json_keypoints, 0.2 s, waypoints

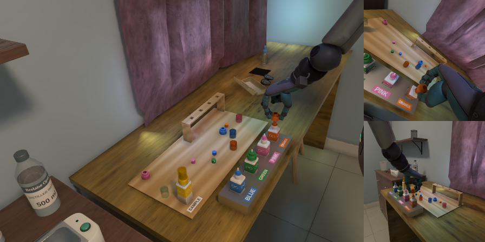R 402 -132 136, 0 1 -100, 100 0 0, 20, tips 15 27 124, 24 62 126, 6 63 125, -10 43 56, -22 42 51. Base. Camera 157 647 635, 54 -65 -54, -81 -59 -9
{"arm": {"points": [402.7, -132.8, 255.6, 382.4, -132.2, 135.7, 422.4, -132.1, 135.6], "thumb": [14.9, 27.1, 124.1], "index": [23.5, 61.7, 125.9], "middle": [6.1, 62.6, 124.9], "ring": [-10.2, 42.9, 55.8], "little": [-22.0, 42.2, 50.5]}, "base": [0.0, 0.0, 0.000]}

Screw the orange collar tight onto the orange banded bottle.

{"arm": {"points": [402.8, -132.7, 239.1, 390.7, -132.6, 119.1, 415.8, -132.6, 119.2], "thumb": [16.1, 41.0, 120.3], "index": [22.0, 52.8, 123.0], "middle": [6.0, 58.1, 123.4], "ring": [-10.5, 42.4, 55.6], "little": [-21.6, 42.2, 50.4]}, "base": [0.1, 0.0, 0.000]}
